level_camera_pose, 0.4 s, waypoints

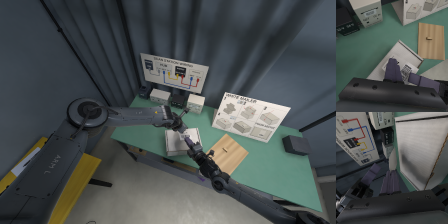R 118 746 294, -39 36 85, 3 93 -37, 0. L 102 718 370, 41 86 29, 57 0 -82, 0. Base. Camera 941, 0 83 56, 100 0 0
R530687323461536585503593463000 L525680342541586529557500418000 B500500500

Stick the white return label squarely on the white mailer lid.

R528688323461536585503593463001
